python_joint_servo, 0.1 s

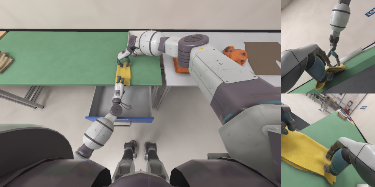R joints 83 6 -104 49 -56 45 115, 763 153 826, 0 0 -100, 1 100 0, 26, tips 21 35 153, 30 81 154, 6 81 154. L joints -6 23 -25 109 -99 -31 112, 559 152 841, 86 -1 -50, -50 0 -86, 35, tips 22 -31 153, 30 -84 154, 6 -89 154. Torso joints 554. Base. Head 0 63. Camera 110 0 1514, 46 0 -89, 0 -100 0
right.servo_j([1.451, 0.104, -1.811, 0.847, -0.986, 0.787, 2.000])
right.gripper.move(0.026)
right.move_thumb(0.021, 0.035, 0.153)
right.move_index(0.030, 0.081, 0.154)
right.move_middle(0.006, 0.081, 0.154)
left.servo_j([-0.099, 0.396, -0.429, 1.903, -1.729, -0.544, 1.952])
left.gripper.move(0.035)
left.move_thumb(0.022, -0.031, 0.153)
left.move_index(0.030, -0.084, 0.154)
left.move_middle(0.006, -0.089, 0.154)
torso.move(0.554)
base.move(0.000, 0.000, 0.000)
head.move(0.001, 1.099)

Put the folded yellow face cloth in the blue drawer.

right.servo_j([1.450, 0.103, -1.810, 0.843, -0.985, 0.788, 1.997])
right.move_thumb(0.022, 0.036, 0.152)
right.move_index(0.030, 0.082, 0.154)
left.servo_j([-0.086, 0.404, -0.437, 1.893, -1.753, -0.558, 1.981])
left.gripper.move(0.033)
left.move_thumb(0.022, -0.032, 0.153)
left.move_index(0.030, -0.085, 0.154)
left.move_middle(0.006, -0.085, 0.154)
